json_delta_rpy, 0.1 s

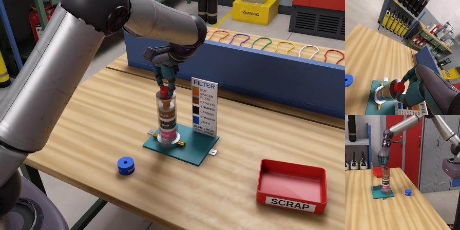R 605 111 207, 1 -2 -100, 24 97 -1, 13, tips 13 27 124, 15 66 124, 7 45 63, -10 42 56, -22 42 51. Base. Camera -23 -532 762, 58 57 -59, 68 -73 -5

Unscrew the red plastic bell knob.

{"arm": {"position": {"x": -0.5, "y": 1.1, "z": -0.8}, "rotation": {"roll": -0.1, "pitch": -0.1, "yaw": 13.2}, "grip": 0.00}}
